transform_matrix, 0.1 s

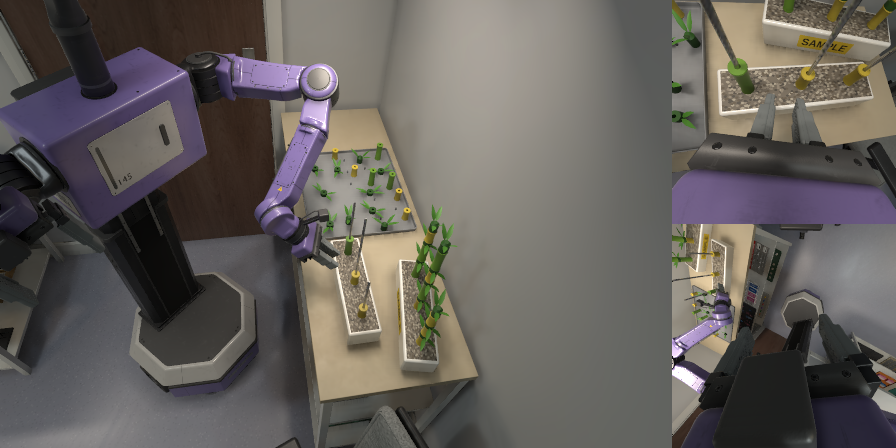R 402 -293 525, 14 26 -95, -17 -94 -28, 94. L 531 188 114, 61 36 -71, 50 -87 0, 27. Base. Camera 856 -340 1014, -33 54 -77, 81 59 6
right matrix: 0.976 -0.170 0.139 0.402 -0.202 -0.943 0.263 -0.293 0.086 -0.284 -0.955 0.525; gripper: 0.094
left matrix: 0.615 0.501 0.609 0.531 0.352 -0.865 0.356 0.188 0.705 -0.005 -0.709 0.114; gripper: 0.027
base: 0.000 0.000 0.000

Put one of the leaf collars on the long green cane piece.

right matrix: 0.975 -0.170 0.140 0.401 -0.202 -0.944 0.261 -0.292 0.087 -0.283 -0.955 0.526
left matrix: 0.620 0.485 0.616 0.493 0.341 -0.874 0.346 0.241 0.706 -0.004 -0.708 0.107
